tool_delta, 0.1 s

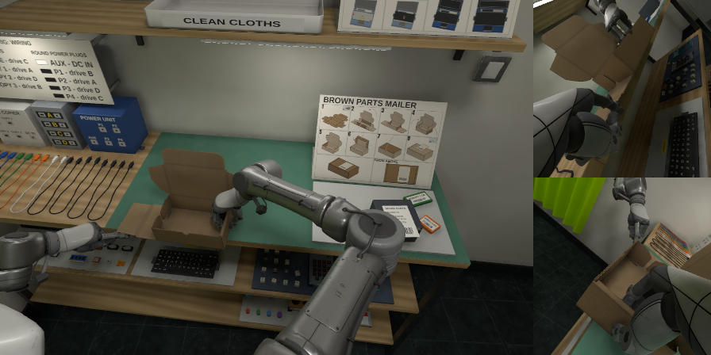R -119 787 597, -2 100 1, -100 -2 3, 4, tips 18 45 131, 24 66 135, 7 64 135, -11 63 132. L -505 843 562, 15 91 38, -82 33 -47, 0, tips 27 -85 102, 31 -118 131, 5 -44 70, -11 -41 64. Base. Camera 1661, 0 70 72, 100 0 0

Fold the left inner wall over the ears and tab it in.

R500500502500500499496t499522489i499485495m500495498r500498499 L487478471508512507500t500500500i500500500m501500500r500501500 B500500500
